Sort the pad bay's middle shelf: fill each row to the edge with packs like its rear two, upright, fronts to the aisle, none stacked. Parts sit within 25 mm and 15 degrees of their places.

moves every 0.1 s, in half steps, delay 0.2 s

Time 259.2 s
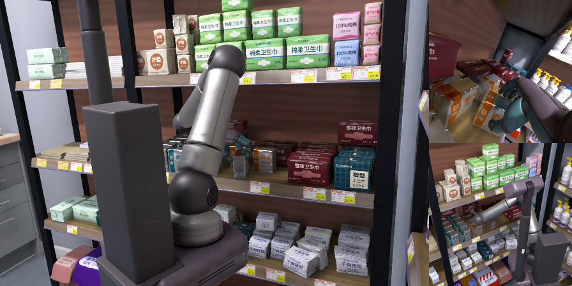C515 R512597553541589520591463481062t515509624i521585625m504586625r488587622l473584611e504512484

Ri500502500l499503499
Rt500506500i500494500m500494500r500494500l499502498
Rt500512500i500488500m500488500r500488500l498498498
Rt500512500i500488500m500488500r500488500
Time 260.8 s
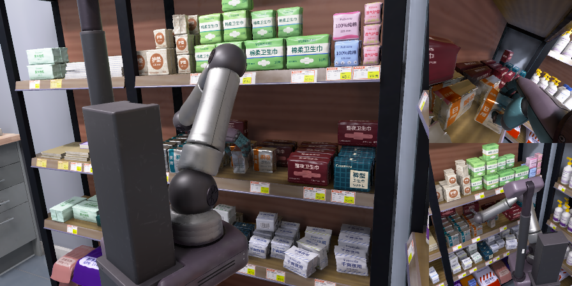C515 R512592553540589520591463482032t516525623i521570625m504572625r488570622l472570609e504510481

Rt500507499i500497500m500498500
Rt500505500i500498500l500499500
Rt499504500l500499500
Rt499503500i500499500r500497500l500498500
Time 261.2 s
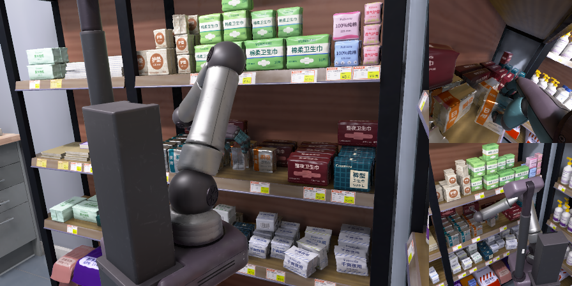C515 R512590553540589520591463482031t516525624i521569625m504572625r488569622l472569609e503510480

Rt499503500
R499498498498496504500t499503499i500499500r500497500
R496496501497490508500t499503499m500499500
R494496505490478516500
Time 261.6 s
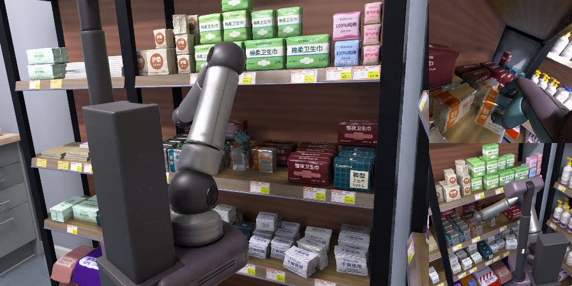C515 R512590553540589520591463482034t516522625i521570625m504571625r488568622l472567609e503510480

R491498511487468522500i500499500
R491498513484458527500e525484452
R491498513483452526500t500504500
R494498511483448523500
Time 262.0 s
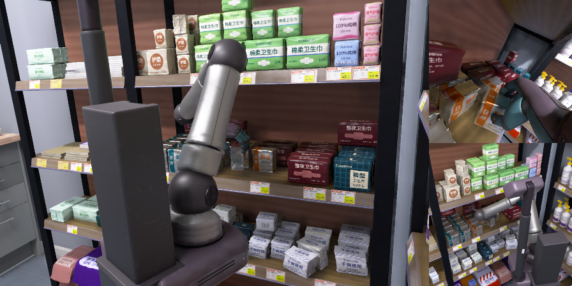C515 R511590555529594519596471496035t516521624i521570625m504571625r488567622l472567609e506507474

R496496511484444519500
R498496510486442515500
R499494508489442509500e520492446
R501494507495440504500t499504499
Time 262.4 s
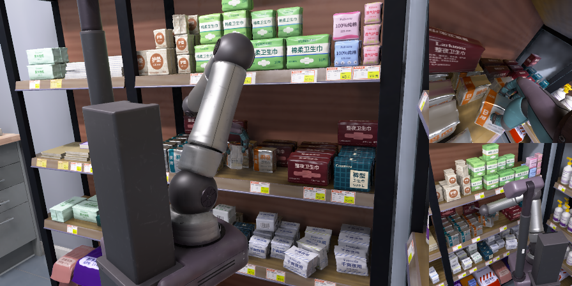C515 R509591557511598515595485527036t516520625i521570626m504571625r488567622l472567609e509505465

R501494507501440502500
R501494507507440499500e518494447
R501496507510440499500
R501500507516442500500
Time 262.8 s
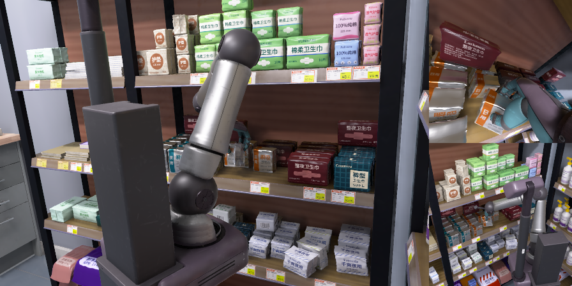C515 R509590559503599515580489559036t516520625i521570626m504571625r488567622l472567609e512503456

R500504503520444499500
R500508500526450499500e513500460
R497508497528458499500e519504467
R496510493531466499500e546518474
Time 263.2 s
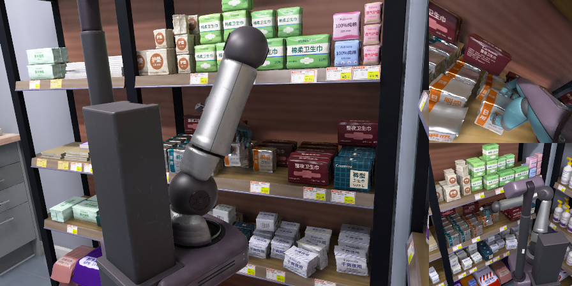C515 R509590561497597524556482581036t516520625i521570626m504571625r488567622l472567609e515503448

R494510490531474499500e585544476
R493512492533482498500e622574479
R495510497536486496500e638600489
R498512504530492495500e616594500
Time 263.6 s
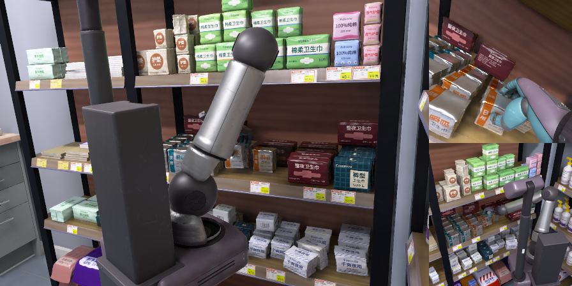C515 R508592561493592539540467586036t516520625i521570626m504571625r488567622l472567609e526509444

R501516507
R502518509
R502518509
R502514506t499502500i500502500m500501500r500501500l500503501
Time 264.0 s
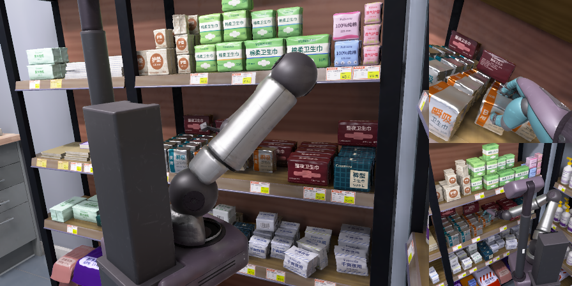C515 R508595562493585551535454582036t516520625i521570626m504571625r488567622l472567609e542522445

Rt499495500i500508500m500508500r500509500l500508501
Rt499489500i500514500m500513500r500517500l500517500
Rt499489500i500513500m500513500r500515499l500518499
Rr500511499
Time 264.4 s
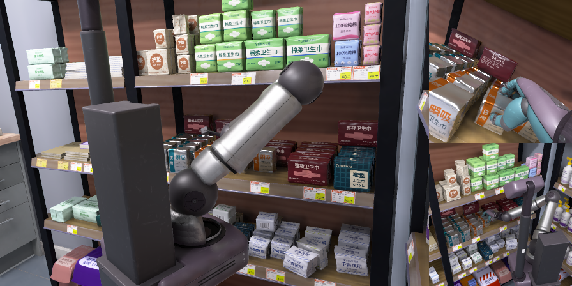C515 R508597564493585552535453581043t516517625i521575626m504576625r488572622l472573610e543524446

Rm500503500
hold
hold
hold
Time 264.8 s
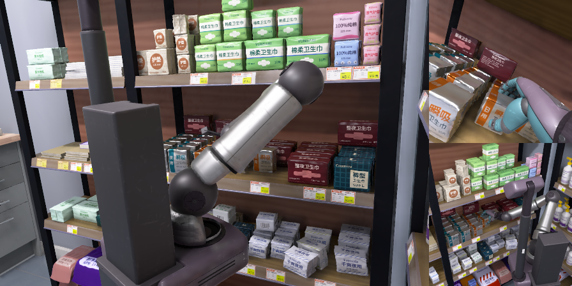C515 R508597564493585552535453581063t515508625i521585626m504586625r488586622l472588609e543524446

hold
R499488498
R500476497t500497500i500504500m500503500r500503500l500503499
R500466497
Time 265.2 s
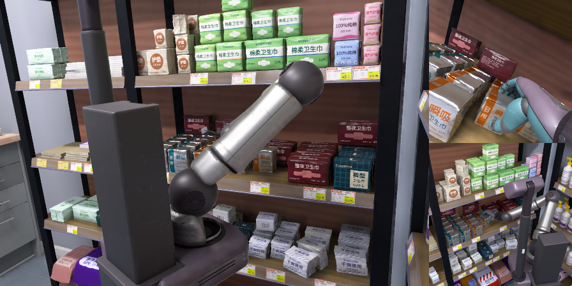C515 R508597564493585552535454581063t515507625i521585626m504586625r488586621l472589609e543524446

R503466495500504497500i500503500
R511472488501514492500
R518480481501524486500
R530482477497532481500
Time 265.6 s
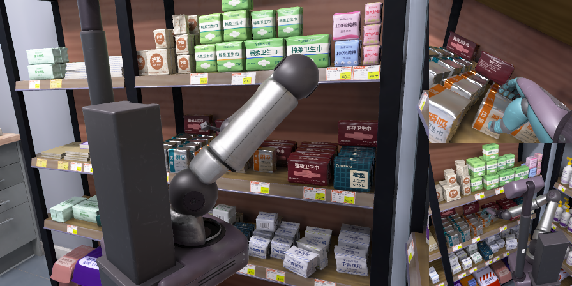C515 R510591563497585552537452580069t515505625i521589626m504589625r487589621l472591608e539519444

R542480475490536479500e416438501
R560474475480532483500e395428488
R574466476473526487500e390432476
R581464480474514491500
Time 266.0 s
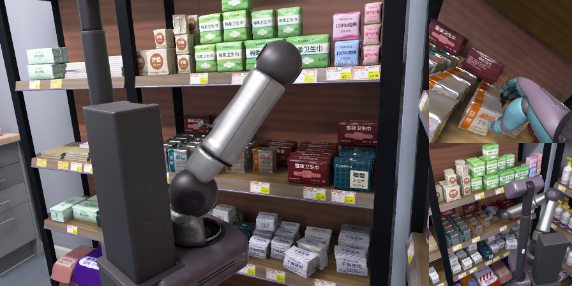C515 R517589559514587547546452575069t515505625i521589626m504589625r487589621l472591608e526509444

R578470486480502496500
R565480489487494498500
R550488491493492498500
R529494494
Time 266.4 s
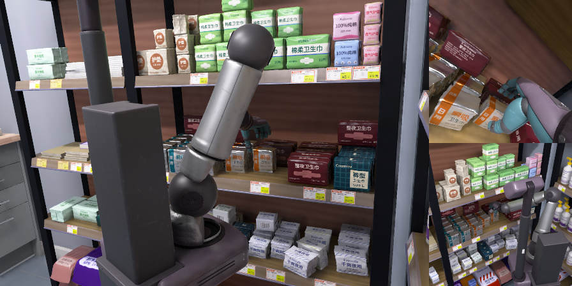C515 R530584556519592534548461579069t515505625i521589626m504589625r487589621l472591608e515503439

R513496497
hold
hold
hold
